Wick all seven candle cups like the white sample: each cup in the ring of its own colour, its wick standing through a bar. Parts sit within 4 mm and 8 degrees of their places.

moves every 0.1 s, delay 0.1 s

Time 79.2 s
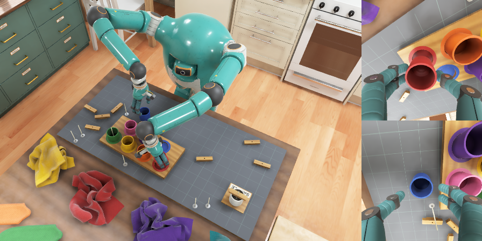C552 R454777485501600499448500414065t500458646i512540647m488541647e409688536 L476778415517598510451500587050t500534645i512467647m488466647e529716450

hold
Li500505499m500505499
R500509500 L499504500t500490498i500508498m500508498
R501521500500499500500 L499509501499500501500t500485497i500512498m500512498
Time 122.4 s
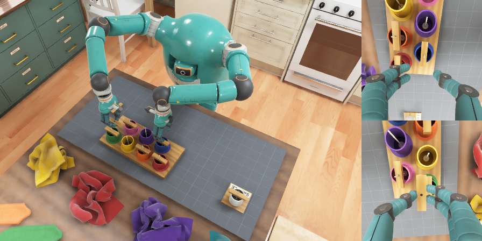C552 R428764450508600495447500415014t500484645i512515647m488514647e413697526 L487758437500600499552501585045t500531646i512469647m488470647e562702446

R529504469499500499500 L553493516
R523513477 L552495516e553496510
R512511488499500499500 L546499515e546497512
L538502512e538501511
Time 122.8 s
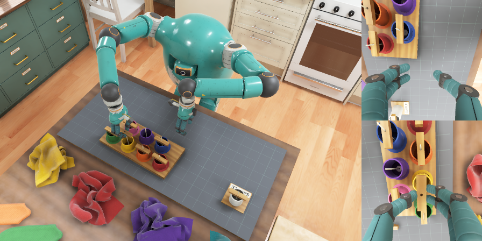C552 R438767440509599494447500415014t500484645i512515647m488514647e422701517 L508756443499600499552501585045t500531646i512469647m488470647e580700449

L521502507e520500507
L506501502e506500502
Le500502499
hold
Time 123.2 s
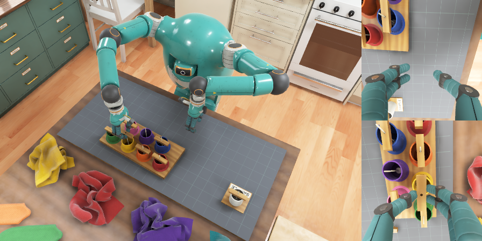C552 R438767439510599494447500415014t500484645i512515647m488514647e423702517 L516757446500600499552501585045t500531646i512469647m488470647e590700452

R500500500 L500500500
R500506500499498500500
R499514500499496501500
R500522500
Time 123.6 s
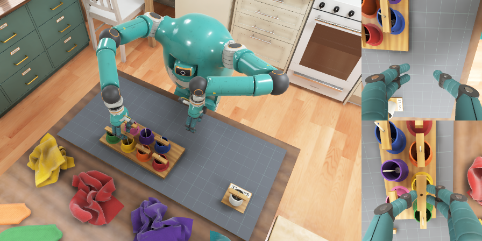C552 R438769439510599493449499414014t500484645i512515647m488514647e422702517 L516757446500600499552500585045t500531646i512469647m488470647e590701452

R501525499500499500500
R501519499
R500512500
R499506501
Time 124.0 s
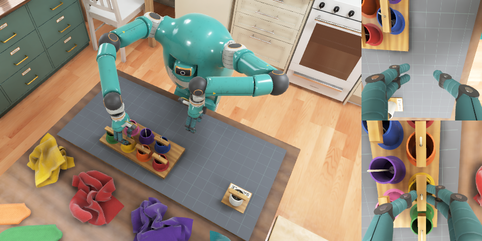C552 R438778439510599493450499413014t500484645i512515647m488514647e421707516 L516757446500600500552500585045t500531646i512469647m488470647e590701452

R497502502500500501500
R498500501502500504500
R501500499505500507500t500507498i500495498m500495498
R503500498504500507500t500502499i500498499m500498499
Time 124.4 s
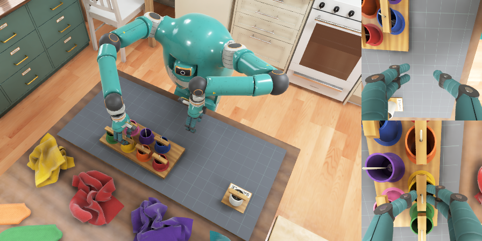C552 R438779440504600497451499413014t500484646i512515647m488514647e424707514 L515757446500600499552500585045t500531646i512469647m488470647e590701452

R502500499502500504500t500499500i500501500m500501500
R500499500t500498500i500502500m500502500
R500497500t500497500i500504500m500503500
R500486500t500496500i500505500m500505500
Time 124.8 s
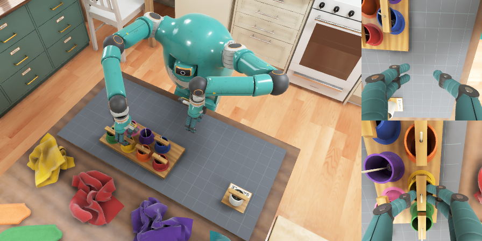C552 R438779439501600499451499413018t500481646i512517647m488516647e426707513 L515757446500600500552500585045t500531646i512469647m488470647e590701452

R500476501500499500500t500495500i500505500m500506500e503487502
R499474504500497500500e502483504
R497477509500494500500e495484508
R493487516500488500500
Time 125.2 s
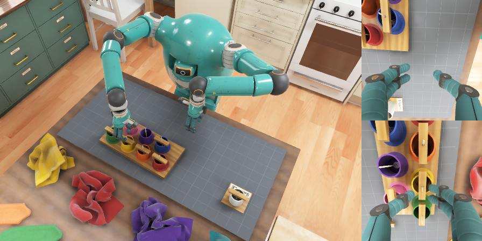C552 R438769441500600499454499411027t500477646i512522647m488521647e427702514 L516757446500600500552500585045t500531646i512469647m488470647e590701452

R491497523500483500500
R490503527501482500500
R490504528501482500500
R490505527500481500500
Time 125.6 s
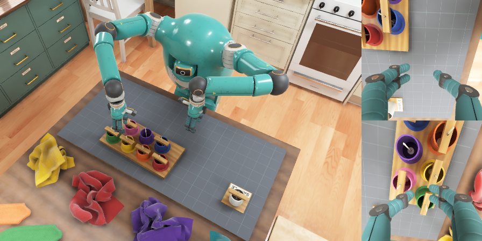C552 R434768451500600499477499403028t500476646i512522647m488522647e418698522 L515757446500600500552500585045t500531646i512469647m488470647e590701452

R490505527500481500500
R490505527501482500500e481495521
R490506527501482500500e483496521
R490506527500482500500e482499522
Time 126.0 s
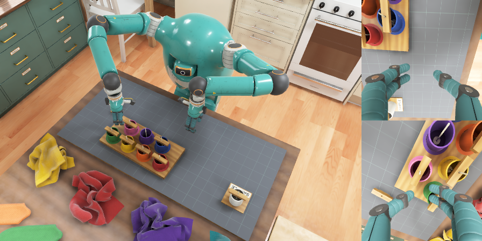C552 R430770463500600499505499400028t500476646i512522647m488522647e408696532 L515757446500600500552500585045t500531646i512469647m488470647e590701452

R490507526500482500500e483500522
R490507526501482500500
R490507527501481500500
R491508527500481500500
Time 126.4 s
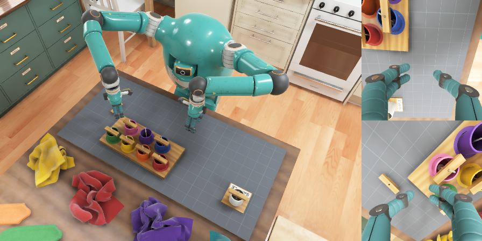C552 R425773475500600499533499406028t500476646i512522647m488522647e401695541 L516757446500600500552500585045t500531646i512469647m488470647e590701452

R490508526500482500500
R490508526500482500500
R491509526500482500500e490501522
R491511525500482500500
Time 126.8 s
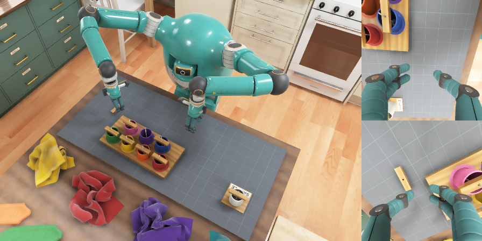C552 R421777487501600499559499419028t500476646i512522647m488522647e394697552 L515757446500600500552500585045t500531646i512469647m488470647e590700452

R491512524501482501500
R492516521501484501500
R494517517500487500500
R497511510500493500500
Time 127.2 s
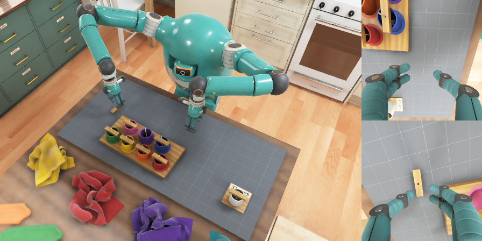C552 R418783497500600499577500437028t500476646i512522647m488522647e390699561 L516757446500600500552500585045t500531646i512469647m488470647e590701452

R499504503500498500500
hold
hold
R500509499501500500500
R500518499
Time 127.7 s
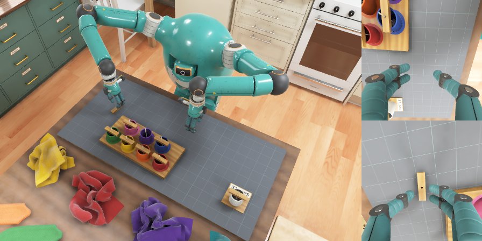C552 R417785498500600499580499440028t500476646i512522647m488522647e388701562 L516757446500600500552500585045t500531646i512469647m488470647e590701452

R500519499
R500515500t500505500i500496500m500495500
R500510500t500506500i500495500m500494500
R500505500t500506500i500495500
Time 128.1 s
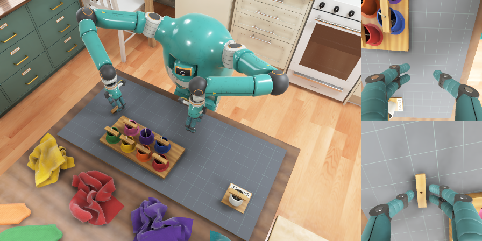C552 R417792498500600500580500440027t500477646i512522647m488521647e388704560 L516757446500600500552500585045t500531646i512469647m488470647e590701452

R500502500t500506500i500495500m500494500
Rt500506500i500495500m500494500
Rt500501500i500495500m500497500
R500498500500501500500t500503499i500498499m500497499
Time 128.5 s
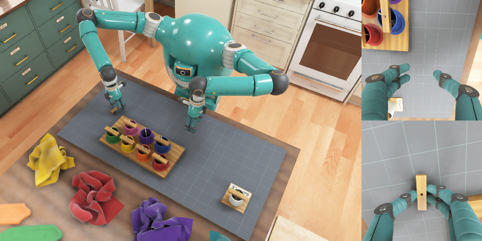C552 R417794498500600500580500440015t500484646i512516647m488515648e388705559 L516757446500600500552500585045t500531646i512469647m488470647e590701452

R501488499500506500500t500507497i500496498m500495498
R503477496499512500500t500511496i500495498m500493497e504488504
R507472492499516501500t500511496i500494498e507485497
R511473488499518501500i500493498m500492497e509484492
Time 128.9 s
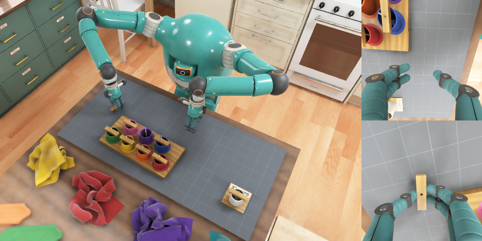C552 R418787497500600499572499430014t500484646i512516647m488515647e390700560 L515757446500600499552500585045t500531646i512469647m488470647e590701452

R514477485499518501500
R516477481499518501500
R518483480500518501500
R519485478499518501500
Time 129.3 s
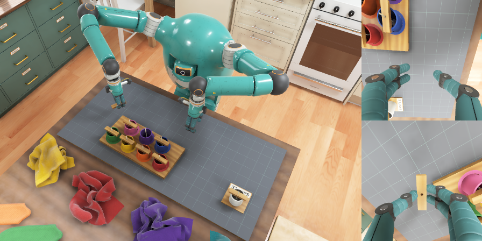C552 R424778491498600498553499415014t500485646i512515647m488515647e393696555 L516757446500600500552500585045t500531646i512469647m488470647e590701452

R519487478499518501500
R520488478500518501500
R520490477500518501500e520492475
R520491476499519501500e522491476
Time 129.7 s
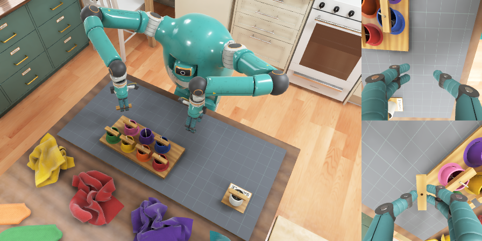C552 R432771481496600499527500404014t500485646i512515647m488515647e400693544 L516757446500600500552500585045t500531646i512469647m488470647e590701452

R521492476499519502500e523493476
R521492477500518502500e524495476
R521492477500518501500e525497476
R521493476499518501500e525499477
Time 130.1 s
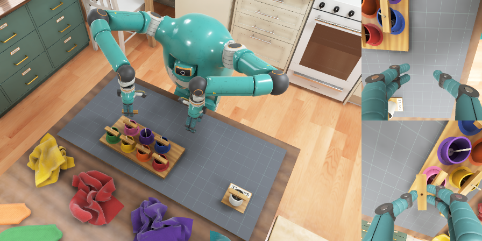C552 R441768470493600500499500400014t500485646i512515647m488515647e410689533 L516757446500600499552500585045t500531646i512469647m488470647e590701452

R521495476499518501500e527500477
R521494476500518501500
R521497476500518501500
R521498476500517501500
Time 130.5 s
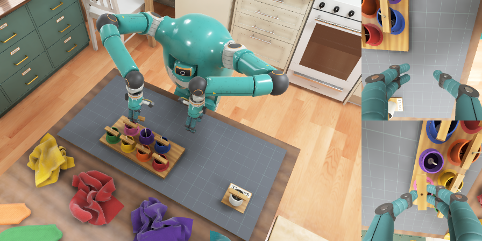C552 R450765460492600502471500404014t500485646i512515647m488515647e422690523 L516757446500600500552500585045t500531646i512469647m488470647e590701452

R518504479500515501500
R515509482500513501500
R509507489500508501500
hold
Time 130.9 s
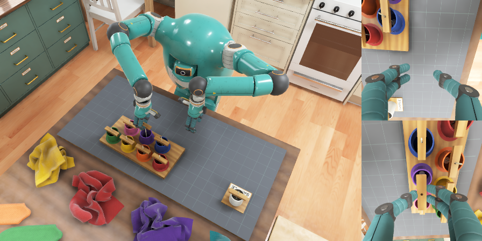C552 R459767450491599505448500415014t500485646i512515647m488515647e435695514 L516757446500600500552500585045t500531646i512469647m488470647e590701452

hold
hold
R500502501501498500500
R500505501501497501500
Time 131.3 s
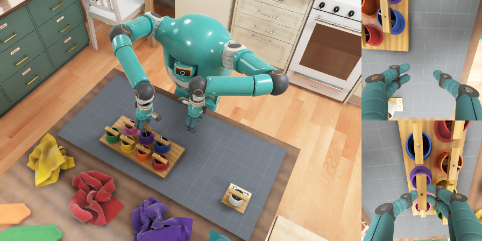C552 R459767449491599505447499415014t500485646i512515647m488515647e435695514 L515757446500600499552500585045t500531646i512469647m488470647e590701452

R500508501
R499510501e500503498
R499517500e500505498
R499523501e498508497
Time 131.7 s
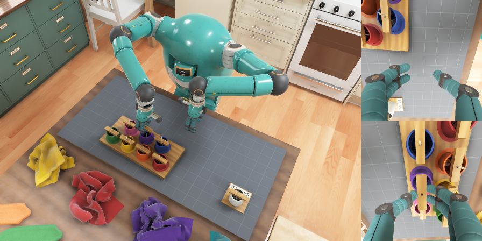C552 R459771450490599505449499414014t500485646i512515647m488515647e435697513 L516757446500600499552500585045t500531646i512469647m488470647e590700452

R499521501e498508497
R499512500
R502503498500499500500
R504502498500499499500
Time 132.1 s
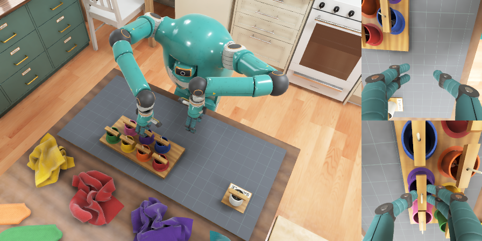C552 R459778450490599505449500414014t500485646i512515647m488515647e435699512 L515757446500600499552500585045t500531646i512469647m488470647e590701452

R502500499498500495500
R498500501496501492500t500507497i500494498m500494498
R497501502496500494500t500502499i500498499m500498499
R498501501497500497500t500499500i500501500m500501500
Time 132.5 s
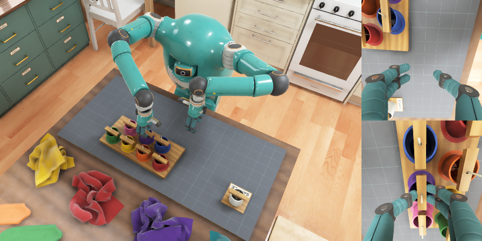C552 R460779450496600503449500414014t500485646i512516647m488515647e431700513 L516757446500600500552500585045t500531646i512469647m488470647e590701452

R500499500t500498500i500502500m500502500
R500496500500500499500t500497500i500504500m500503500
R500486500t500496500i500505500m500504500
R500476500t500494500i500505500m500506500
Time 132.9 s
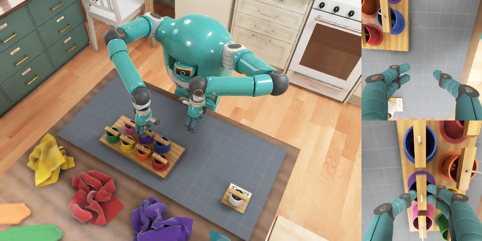C552 R459778450499600500449500414018t500482646i512517647m488517647e429699515 L516757446500600500552500585045t500531646i512469647m488470647e590701452

R502470499
R506469496t500498499m500503499e510486502
R518468489t500491499i500509499m500509499
R529467483i500508500
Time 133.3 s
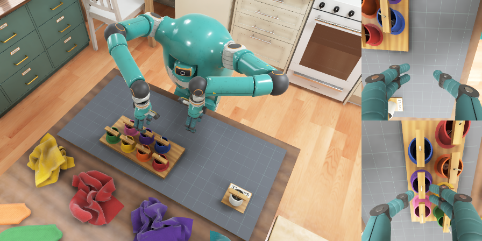C552 R460766449500600500449500414028t500477646i512522647m488522647e431694516 L515757446500600500552500585045t500531646i512469647m488470647e590701452

R532473482
R527476484t500497500
R516487491
R505496497
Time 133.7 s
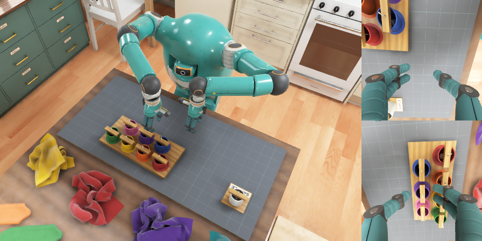C552 R474752441500600500449500414044t500469645i512530647m488530646e447694510 L516757446500600500552500585045t500531646i512469647m488470647e590701452

hold
hold
hold
hold
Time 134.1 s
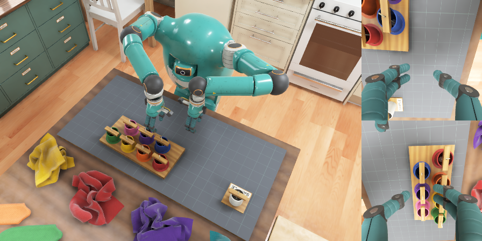C552 R474752441500600500449500414044t500469645i512530647m488530646e447694510 L515757446500600500552500585045t500531646i512469647m488470647e590701452

hold
R500500500
hold
hold
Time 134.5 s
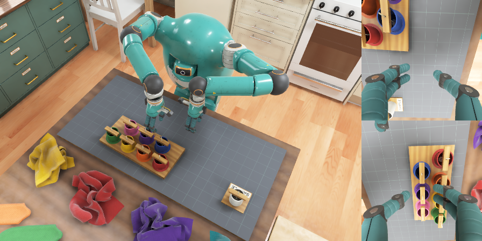C552 R474752441500600500449500414044t500469645i512530647m488530646e447694510 L516757446500600500552500585045t500531646i512469647m488470647e590701452

hold
hold
hold
hold
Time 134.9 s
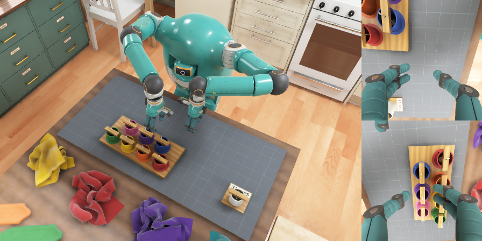C552 R474752441500600500449500414044t500469645i512530647m488530646e447694510 L516757446500600500552500585045t500531646i512469647m488470647e590701452

done
